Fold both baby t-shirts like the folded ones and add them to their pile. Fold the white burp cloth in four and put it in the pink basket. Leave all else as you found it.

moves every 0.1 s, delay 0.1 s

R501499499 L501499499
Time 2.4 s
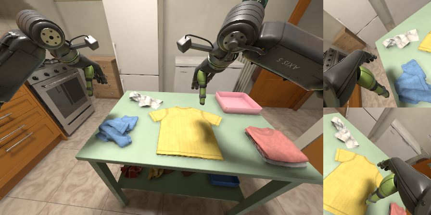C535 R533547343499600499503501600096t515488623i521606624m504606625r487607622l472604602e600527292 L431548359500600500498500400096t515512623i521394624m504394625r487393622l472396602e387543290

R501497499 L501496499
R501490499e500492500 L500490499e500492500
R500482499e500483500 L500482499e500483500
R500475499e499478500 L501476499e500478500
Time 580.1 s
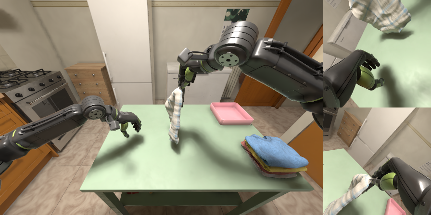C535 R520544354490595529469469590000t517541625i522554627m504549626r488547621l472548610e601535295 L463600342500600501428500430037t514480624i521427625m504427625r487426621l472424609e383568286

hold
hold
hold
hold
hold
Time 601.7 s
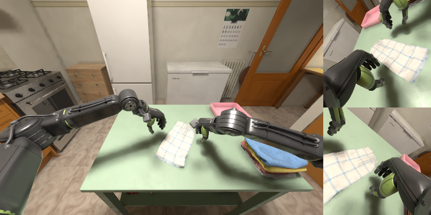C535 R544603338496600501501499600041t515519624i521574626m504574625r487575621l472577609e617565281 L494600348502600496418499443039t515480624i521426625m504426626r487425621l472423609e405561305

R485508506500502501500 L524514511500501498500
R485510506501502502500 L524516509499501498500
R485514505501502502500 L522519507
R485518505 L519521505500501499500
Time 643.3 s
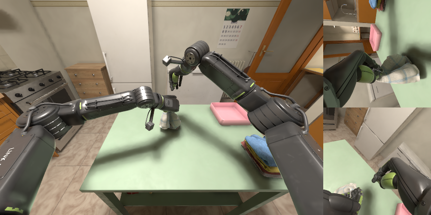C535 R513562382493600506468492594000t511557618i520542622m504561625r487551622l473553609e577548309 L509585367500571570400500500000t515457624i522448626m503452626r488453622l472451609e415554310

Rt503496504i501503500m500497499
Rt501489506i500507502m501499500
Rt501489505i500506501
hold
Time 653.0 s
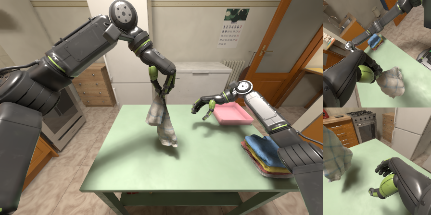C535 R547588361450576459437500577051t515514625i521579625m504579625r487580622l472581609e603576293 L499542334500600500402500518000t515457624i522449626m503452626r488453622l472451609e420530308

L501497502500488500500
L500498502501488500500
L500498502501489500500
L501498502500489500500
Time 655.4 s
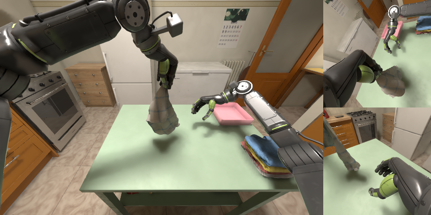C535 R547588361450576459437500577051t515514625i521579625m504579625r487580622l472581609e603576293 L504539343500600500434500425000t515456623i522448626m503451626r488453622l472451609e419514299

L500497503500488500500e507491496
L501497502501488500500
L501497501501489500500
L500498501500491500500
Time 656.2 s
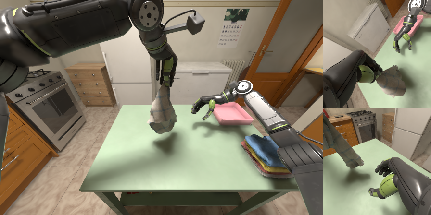C535 R547588361450576459437500577051t515514625i521579625m504579625r487580622l472581609e603575293 L505538345500600500456500410000t515455623i522448626m503451626r488453622l472451609e424509297

hold
hold
L499498498
hold
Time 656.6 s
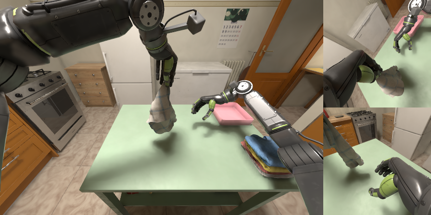C535 R547588361450576459437500577051t515514625i521579625m504579625r487580622l472581609e603575293 L505538345500600500456500410000t515455623i522448626m503451626r488453622l472451609e424509297

hold
hold
hold
hold
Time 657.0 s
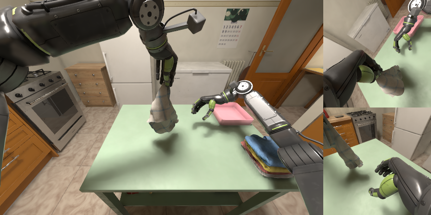C535 R547588361450576459437500577051t515514625i521579625m504579625r487580622l472581609e603575293 L505538345500600500456500410000t515455623i522448626m503451626r488453622l472451609e424509297

hold
hold
hold
hold
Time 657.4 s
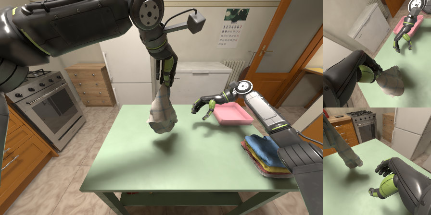C535 R547588361450576459437500577051t515514625i521579625m504579625r487580622l472581609e603575293 L505538345500600500456500410000t515455623i522448626m503451626r488453622l472451609e424509297

hold
hold
hold
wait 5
Lm503514492
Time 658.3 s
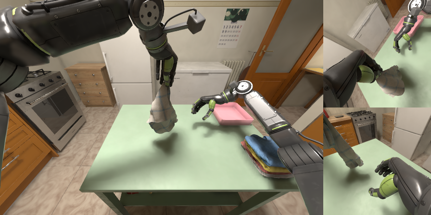C535 R547588361450576459437500577051t515514625i521579625m504579625r487580622l472581609e603575293 L505538345500600500456500410000t514455623i522448626m502451626r488453622l472451609e424509297

hold
hold
hold
hold
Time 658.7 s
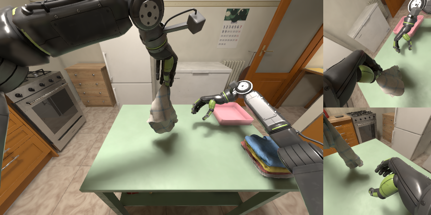C535 R547588361450576459437500577051t515514625i521579625m504579625r487580622l472581609e603575293 L505538345500600500456500410000t514455623i522448626m503451627r488453622l472451609e424509297

hold
hold
hold
hold
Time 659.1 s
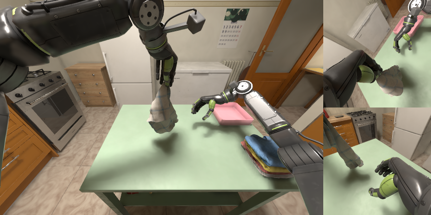C535 R547588361450576459437500577051t515514625i521579625m504579625r487580622l472581609e603575293 L505538345500600500456500410000t515455623i522448626m503451627r488453622l472451609e424509297

hold
hold
hold
hold
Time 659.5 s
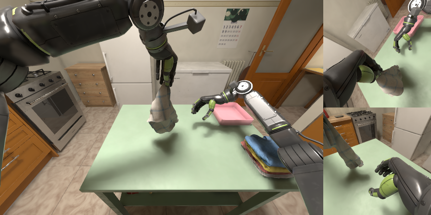C535 R547588361450576459437500577051t515514625i521579625m504579625r487580622l472581609e603575293 L505538345500600500456500410000t515455623i522448626m503451627r488453622l472451609e424509297

hold
hold
hold
hold
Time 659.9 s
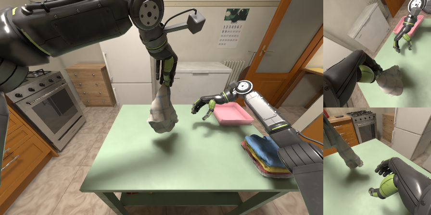C535 R547588361450576459437500577051t515514625i521579625m504579625r487580622l472581609e603575293 L505538345500600500456500410000t515455623i522448626m503451627r488453622l472451609e424509297

hold
hold
hold
hold
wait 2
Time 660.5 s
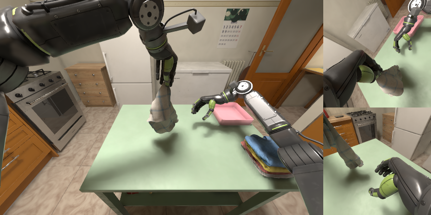C535 R547588361450576459437500577051t515514625i521579625m504579625r487580622l472581609e603575293 L505538345500600500456500410000t515455623i522448626m503451627r488453622l472451609e424509297

hold
hold
hold
hold
hold
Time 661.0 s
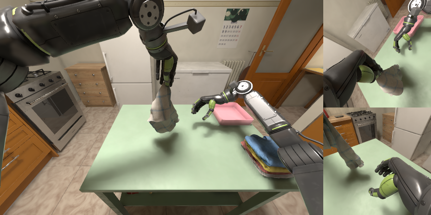C535 R547588361450576459437500577051t515514625i521579625m504579625r487580622l472581609e603575293 L505538345500600500456500410000t514455623i522448626m503451627r488453622l472451609e424509297

hold
hold
hold
hold
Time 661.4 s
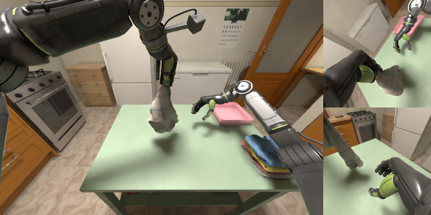C535 R547588361450576459437500577051t515514625i521579625m504579625r487580622l472581609e603575293 L505538345500600500456500410000t514455623i522448626m503451627r488453622l472451609e424509297

hold
hold
hold
hold
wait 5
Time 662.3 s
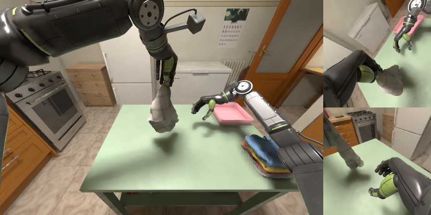C535 R547588361450576459437500577051t515514625i521579625m504579625r487580622l472581609e603575293 L505538345500600500456500410000t514455623i522448626m503451627r488453622l472451609e424509297

hold
hold
hold
hold
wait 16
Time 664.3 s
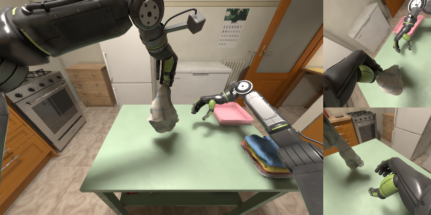C535 R547588361450576459437500577051t515514625i521579625m504579625r487580622l472581609e603575293 L505538345500600500456500410000t514455623i522448626m503450627r488453622l472451609e424509297

hold
hold
hold
hold
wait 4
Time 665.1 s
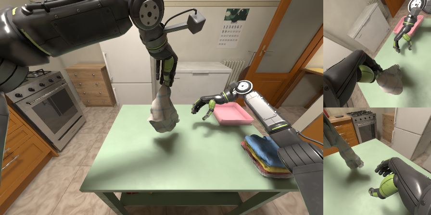C535 R547588361450576459437500577051t515514625i521579625m504579625r487580622l472581609e603575293 L505538345500600500456500410000t514454623i522449626m503450627r488453622l472451609e424509297

hold
hold
hold
R496497497498500503500t500497500i500503500m500503500r500503500l501503500
R494496494496500506500
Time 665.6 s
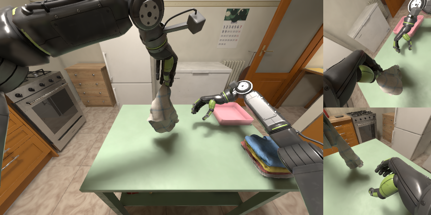C535 R547588361450576459437500577051t515514625i521579625m504579625r487580622l472582609e603575293 L505538345500600500456500410000t514454623i522449626m503450627r488453622l472451609e424509297

R491495492493500509500l500503500
R489493489490500512500
R487493488489500514500
R487493488489500514500
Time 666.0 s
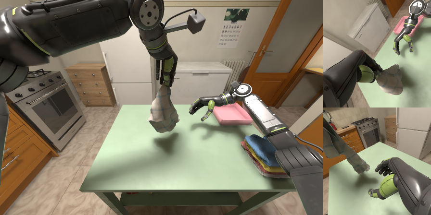C535 R543586357439562451437500577056t515511625i521582625m503582625r487583622l472585609e602578292 L505538345500600500456500410000t514454623i522449626m503450627r488453622l472451609e424509297

R487494488489500513500
R487493488489500513500
R487493488489500514500
R486493488489500514500
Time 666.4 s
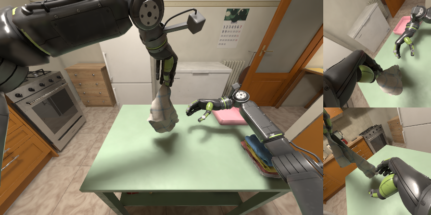C535 R537582352429540442437500578056t515511625i521582625m503582625r487583622l472585609e601584290 L505538345500600500456500410000t514454623i522449626m503450627r488453622l472451609e424509297

R486494488489500513500
R487494487489500513500
R487494487489500514500
R486494487489500514500e498516491
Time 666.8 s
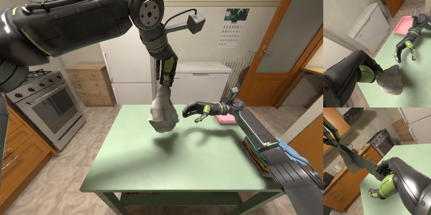C535 R532579347423515438437500578056t515511625i521582625m503582625r487583622l472585609e600591287 L505538345500600500456500410000t514454623i522449626m503450627r488453622l472451609e424509297

R485494487489500514500
R486494488489500513500
R489495490491500510500
R491496492494500507500
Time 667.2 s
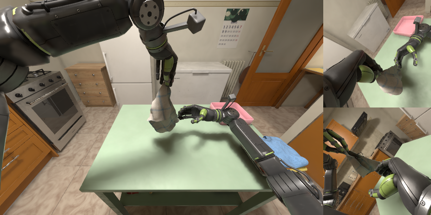C535 R526576342423489437437500578056t515511625i521582625m504582625r487583622l472585609e599599283 L505538345500600500456500410000t514454623i522449626m503450627r488453622l472451609e424509297

R495497495497500504500
hold
hold
R499499499
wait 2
R495499499
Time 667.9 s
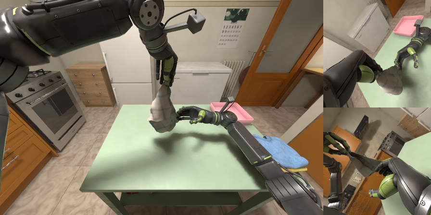C535 R524575341423483438437500578056t515511625i521582625m504582625r487583622l472585609e598602281 L505538345500600500456500410000t514454623i522449626m503450627r488453622l472451609e424509297

R490500498
R484500497
R480500497
R478500497
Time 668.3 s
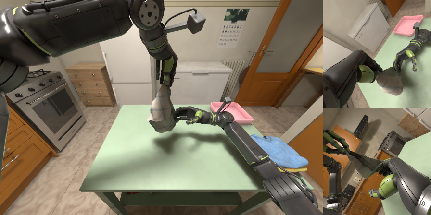C535 R520575340423483438437500578056t515511625i521582625m504582625r487583622l472585609e597602281 L505538345500600500456500410000t514454623i522449626m503450627r488453622l472451609e424509297

R479500497
R479500497
R480500497500500500500
R483500497
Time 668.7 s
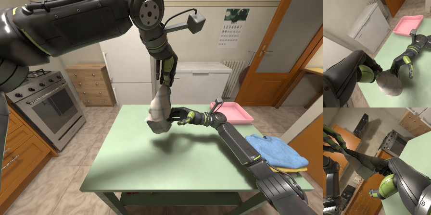C535 R511576340423483438437500578056t515511625i521582625m504582625r487583622l472585609e593604283 L505538345500600500456500410000t514454623i522449626m503450627r488453622l472451609e424509297

R487500497
R493500498500500500500
R498499499
hold
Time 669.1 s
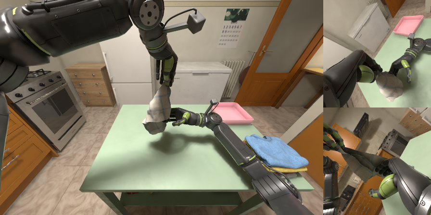C535 R507576339424483438437500577056t515511625i521582625m504582625r487583622l472585609e591605283 L505538345500600500456500410000t514454623i522449626m503450627r488453622l472451609e425509297

hold
hold
hold
hold
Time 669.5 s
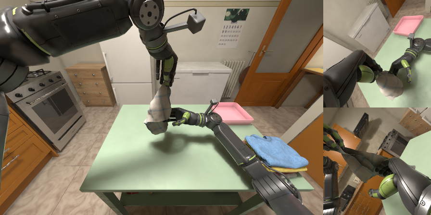C535 R507576339424483438437500577056t515511625i521582625m504582625r487583622l472585609e591605284 L505538345500600500456500410000t514454623i522449626m503450627r488453622l472451609e424509297

hold
R500499499
hold
hold
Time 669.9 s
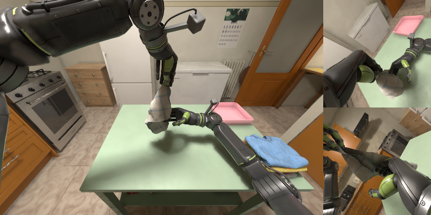C535 R507576339424483438437500577056t515511625i521582625m504582625r487583622l472585609e591605284 L505538345500600500456500410000t514454623i522449626m503450627r488453622l472451609e424509297

hold
R498497499
R497495499
R495493498e501496503
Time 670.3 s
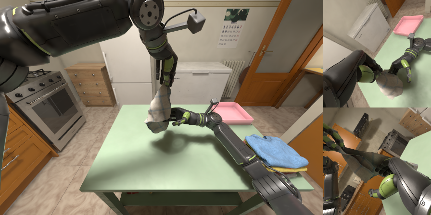C535 R507575339424483438437500578056t515511625i521582625m504582625r487583622l472585609e591605284 L505538345500600500456500410000t514454623i522449626m503450627r488453622l472451609e424509297

R495492498
R497491499
R499490499
R499489499
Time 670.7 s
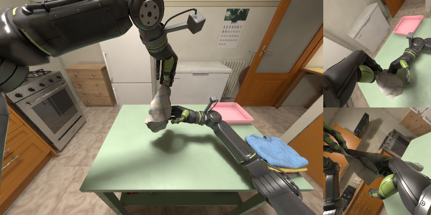C535 R505572339424483438437500577056t515511625i521582625m504582625r487583622l472585609e591604285 L505538345500600500456500410000t514454623i522449626m503450627r488453622l472451609e424509297

R500489499
R500490499
R500490499
R499491499
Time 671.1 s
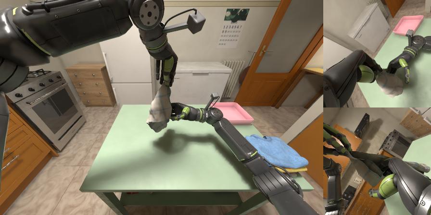C535 R505568339424483438437500577056t515511625i521582625m504582625r487583622l472585609e591602286 L505538345500600500456500410000t514454623i522449626m503450627r488453622l472451609e424509297

R499493499
hold
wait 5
Rt500504500i500496500m500496500r500496500l500495500
Rt500505500i500495500m500495500r500495500l500494500
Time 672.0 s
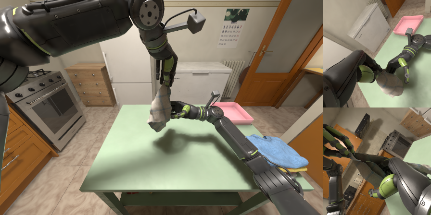C535 R505566339424483438437500577056t515511625i521582625m503582625r487583622l472585609e592601287 L505538345500600500456500410000t514454623i522449626m503450627r488453622l472451609e424509297

Rt500505500i500495500m500495500r500495500l500494500
Rt500504500i500495500m500495500r500495500l500494500
Rt500504500i500495500m500495500r500495500l500494500
Rt500504500i500495500m500495500r500495500l500494500
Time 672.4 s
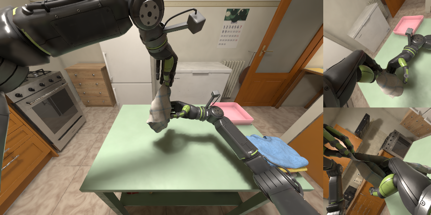C535 R505566339424483438437500577044t515517625i521575625m504576625r487576622l472577609e592601287 L505538345500600500456500410000t514454623i522449626m503450627r488453622l472451609e424509297

Rt500504500i500495500m500495500r500495500l500494500
Rt500505500i500495500m500495500r500495500l500494500
Rt500505500i500495500m500495500r500495500l500495500
Rt500506500i500495500m500495500r500495500l500495500
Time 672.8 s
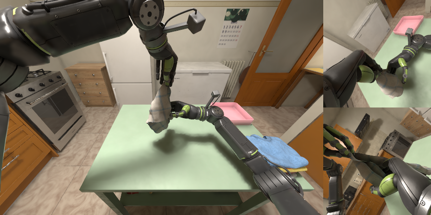C535 R505566339424483438437500577033t515522625i521569625m504569625r487570622l472569609e592601287 L505538345500600500456500410000t514454623i522449626m503450627r488453622l472451609e424509297

Rt500506500i500495500m500495500r500495500l500495500
Rt500506500i500495500m500495500r500495500l500495500
Rt500506500i500495500m500495500r500495500l501495500
Rt500506500i500495500m500495500r500495500l501495500
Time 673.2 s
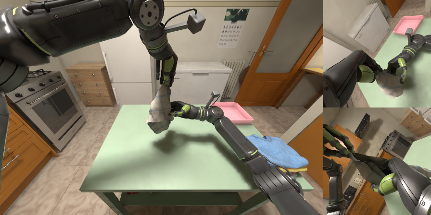C535 R505566339424483438437500577020t515529625i521563625m504563625r487564622l472563609e592601287 L505538345500600500456500410000t514454623i522449626m503450627r488453622l472451609e424509297

Rt500506500i500495500m500494500r500495500l500496500
Rt500506500i500495500m500494500r500494500l500496500
Rt500506500i500495500m500494500r500494500l500496500
Rt500506500i500494500m500494500r500494500l500496500
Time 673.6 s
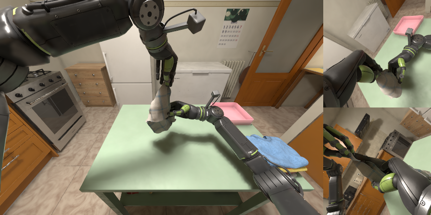C535 R505566339424483438437500577006t515536625i521557626m504556626r487557622l472558609e592601287 L505538345500600500456500410000t514454623i522449626m503450627r488453622l472451609e424509297

Rt500506500i500494500m500494500r500494500l500496500
Rt500507499i500494499m500494499r500494500l500495500
Rt500508499i500493498m501494499r500494500l500495500
Rt500509497i500495498m501496498l500496500
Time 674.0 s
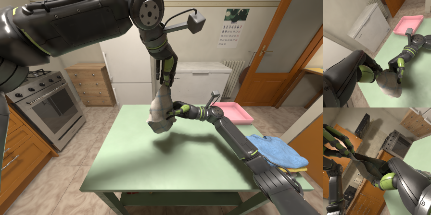C535 R505566339424483438437500577000t515538626i521553626m503552627r487550622l472552609e592601287 L505538345500600500456500410000t514454623i522449626m503450627r488453622l472451609e424509297

Rt502525490i498487495m501492496
Rt504539480i497478490m501487493
Rt505544474i497474487m501486492
Rm502488493
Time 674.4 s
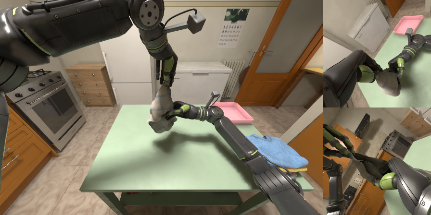C535 R505566339424483438437500577000t516541625i521553626m503548625r487547622l472549609e592601287 L505538345500600500456500410000t514454623i522449626m503450627r488453622l472451609e424509297

hold
hold
hold
hold
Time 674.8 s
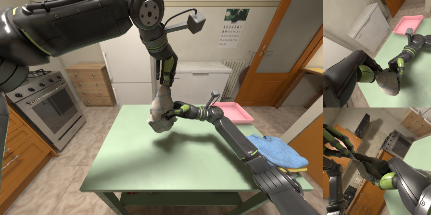C535 R505566339424483438437500577000t516542625i522553626m504548625r487547622l472549609e592601287 L505538345500600500456500410000t514454623i522449626m503450627r488453622l472451609e424509297

hold
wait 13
R502497501501501498500 L499499501500499499500
R505496503502502496500 L499499503500499498500
R509495506504503493500 L499499506500498496500
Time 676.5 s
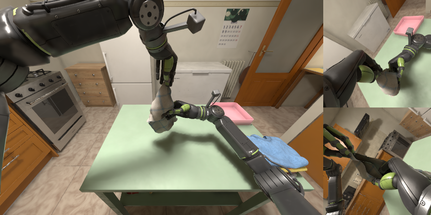C535 R506566340423485438438501578000t516542625i522553626m504548625r487547622l472549609e592601287 L505538346501600500457500410000t514454623i522449626m503450627r488453622l472451609e424509298

R511494508505504490500 L499499507500498495500
R512492509506505489500 L498499508500497495500t507465478
R511493508506505489500 L498499508500497496500
R511493508505505490500 L499499508500498496500
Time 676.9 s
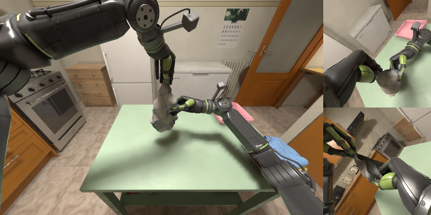C535 R511564343418501443443503582000t516542625i522553626m504548625r487547622l472549609e597594288 L505538349507600499460502408000t514454623i522449626m503450628r488453622l472451609e423510298

R511493508505505490500 L499499508501498496500
R511493508505505489500 L498499508501497495500
R510492508506504489500 L498499508500497495500e497501500
R510492508506504489500 L498499508500497495500
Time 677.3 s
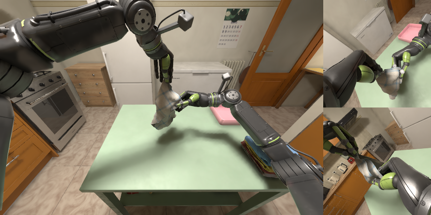C535 R516563348416518449449505586000t517541625i522553626m504548625r487547622l472549609e601586289 L505538353514599500463505407000t514454623i522449626m503450628r488453622l472451609e422512299

R510493508505505490500 L499499507500497495500
R510492509505505490500 L498500507500497496500
R509491509505505489500 L499499508500498496500
R508491509506505489500e505479503 L499499508500498495500
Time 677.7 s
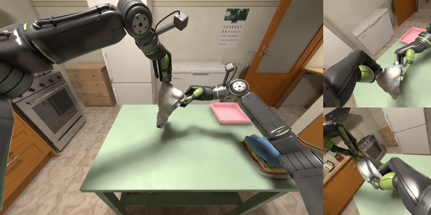C535 R520561352417534457456506590000t517541625i522553626m504548625r487547622l472549609e604579291 L505538357520598501468507406000t514454623i522449626m503450628r488453622l472451609e421513300

R508490508506505489500 L498499508500497495500
R507490508505505490500 L498499508500497495500
R507490509505505490500 L498499508500498496500
R507489509505504489500 L499499508501498496500
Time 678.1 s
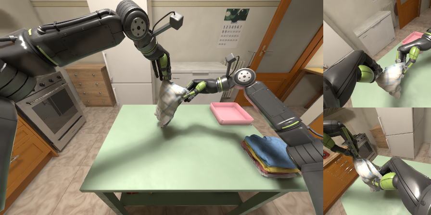C535 R524558357420550466463505593000t517541625i522553626m504548625r487547622l472549609e606571292 L505538361527596501472509404000t514454623i522449626m503450628r488453622l472451609e421515301

R507489509505504489500 L499498508501497495500
R505488509506505489500 L498499507500497495500
R505488509506505489500 L498499508500497495500
R505488509506505490500 L498499508500497496500
